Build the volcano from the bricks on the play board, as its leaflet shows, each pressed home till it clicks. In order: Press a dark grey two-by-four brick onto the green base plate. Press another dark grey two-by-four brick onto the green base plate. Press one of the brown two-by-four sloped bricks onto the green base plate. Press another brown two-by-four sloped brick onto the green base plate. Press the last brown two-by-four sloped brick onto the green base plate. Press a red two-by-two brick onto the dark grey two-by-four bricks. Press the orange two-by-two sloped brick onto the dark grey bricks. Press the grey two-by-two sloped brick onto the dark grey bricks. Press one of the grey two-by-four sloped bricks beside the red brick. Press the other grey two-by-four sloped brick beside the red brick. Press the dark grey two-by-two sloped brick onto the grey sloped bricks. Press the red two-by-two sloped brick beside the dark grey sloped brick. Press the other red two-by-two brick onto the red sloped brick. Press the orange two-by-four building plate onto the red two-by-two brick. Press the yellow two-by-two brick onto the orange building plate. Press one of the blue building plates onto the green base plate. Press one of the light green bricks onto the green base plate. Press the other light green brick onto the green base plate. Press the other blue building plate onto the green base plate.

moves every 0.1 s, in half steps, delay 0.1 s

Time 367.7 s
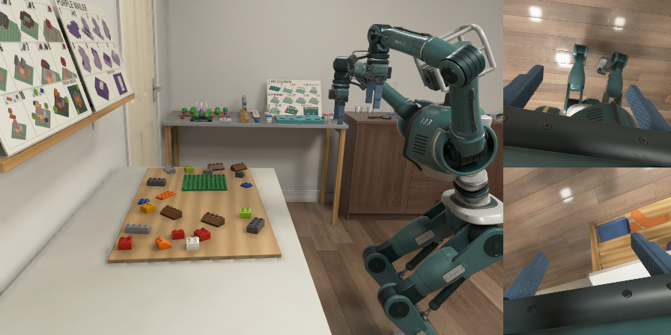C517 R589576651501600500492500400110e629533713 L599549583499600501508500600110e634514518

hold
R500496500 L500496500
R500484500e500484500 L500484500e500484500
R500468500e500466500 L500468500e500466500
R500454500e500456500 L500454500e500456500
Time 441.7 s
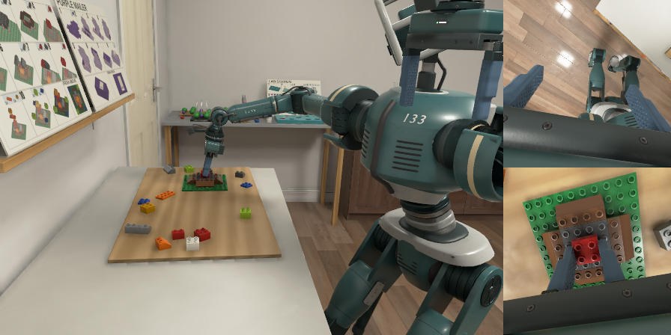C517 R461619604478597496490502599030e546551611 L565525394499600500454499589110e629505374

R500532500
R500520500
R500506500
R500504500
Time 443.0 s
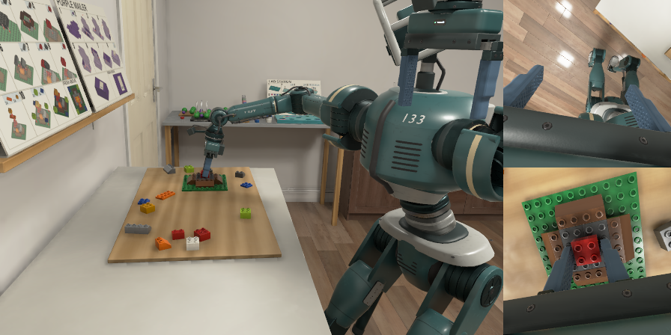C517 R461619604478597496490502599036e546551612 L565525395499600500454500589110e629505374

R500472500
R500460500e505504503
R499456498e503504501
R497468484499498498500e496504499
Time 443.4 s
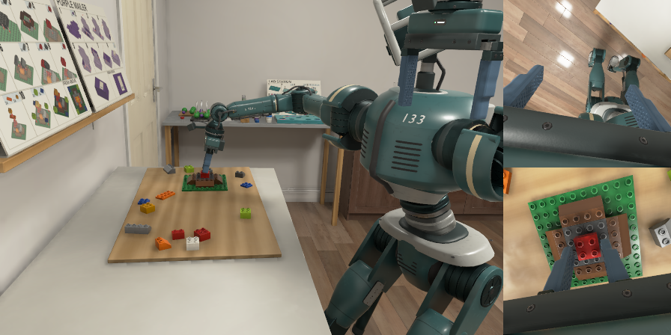C517 R461613604478597496490502599036e547552612 L565525395499600500454500589110e629506374

R496486468501496497509
R491498436501494496500
R490500408501492496500
R488500390500490494500
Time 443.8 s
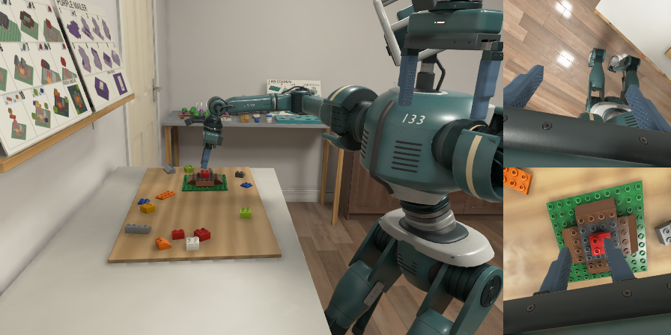C517 R460610596480598496487502599046e545552611 L565525395499600500454500589110e629506374

R487500380502488493500
R486502378502486493500
R488502375500486494500
R488504377502488493500
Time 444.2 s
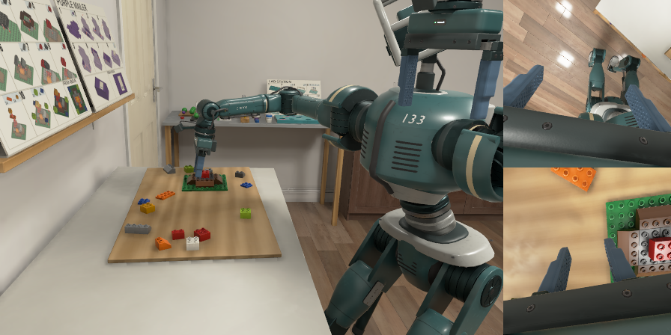C517 R457610572485599496478501598045e533552606 L565525395499600500454500589110e629506374

R486506378502488493500
R486510376503488495500e424500443
R488514377503488495500e425498434
R488514375501488496500e429502427
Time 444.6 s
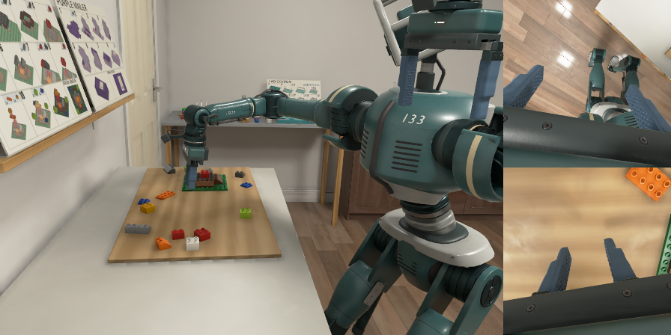C517 R455611545490599496470501595045e517553595 L565525395499600500454500589110e629505374

R488516377502488493500e433506419
R486516378502488493500e436504410
R486516378503486495500
R487514380503486495500
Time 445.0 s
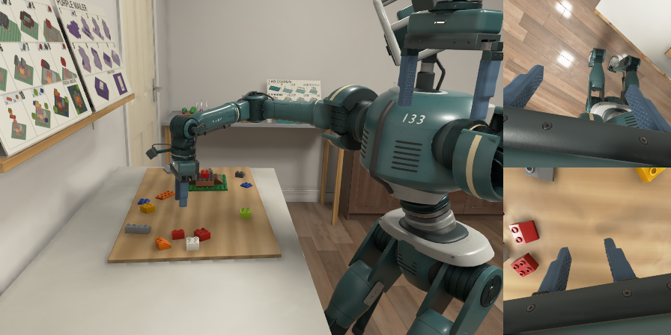C517 R452614519495600497461501592045e502554577 L565525395499600500454500589110e629505374

R489514379503488495500
R489514386503490497500
R491514398501490497500
R492510427501492497500
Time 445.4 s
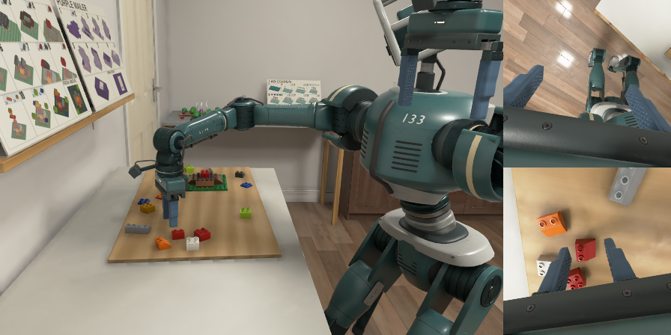C517 R449617493499600500453500588045e493556554 L565525395499600500454500589110e629505374

R495506455
R497504480500498500500
hold
hold
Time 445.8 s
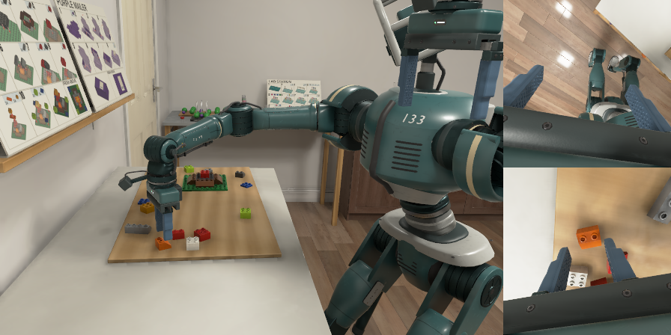C517 R448619482501600500450500586045e491557542 L565525395499600500454500589110e629505374

hold
R497506503
R494516506499502503495
R496526506
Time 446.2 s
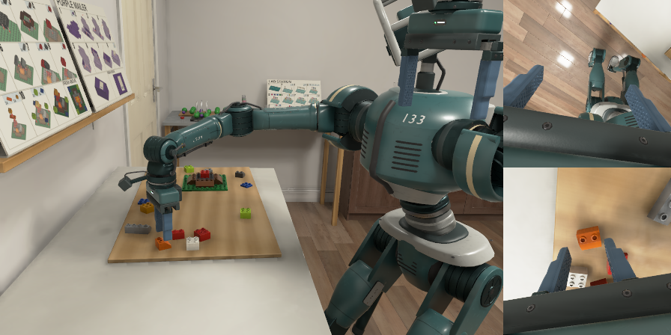C517 R448620482501600500450500586045e492558542 L565525395499600500454500589110e629505374

R499528503
R500522500
R500512500500500500477
hold
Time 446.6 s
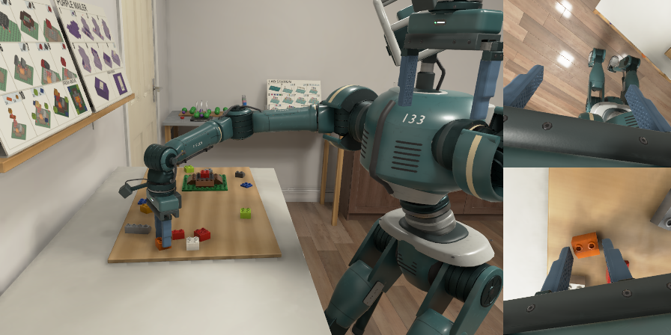C517 R448625483500600500450500587036e492560542 L565525395499600500454500589110e629506374

hold
hold
R500498500
R500486500
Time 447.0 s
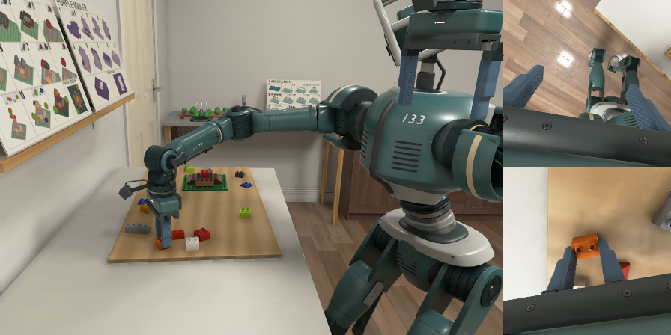C517 R448625483500600500450500587030e492560542 L565525395499600500454500589110e629506374

R498466501
R499444503
R502432512500502500500
R508436535500504500500
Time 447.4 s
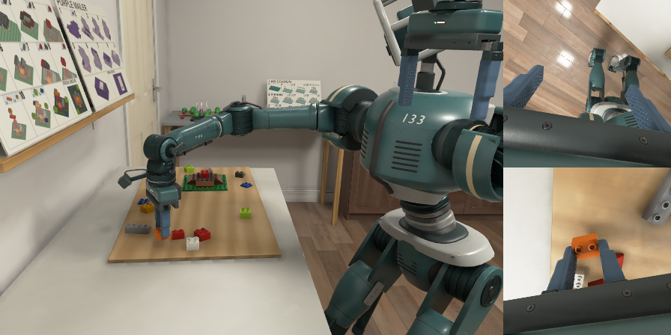C517 R447617483500600500450500587030e492557543 L565525395499600500454500589110e629506374

R513450563500506500500
R515472596500510500500
R519490618499512498500
R522500628501512497500
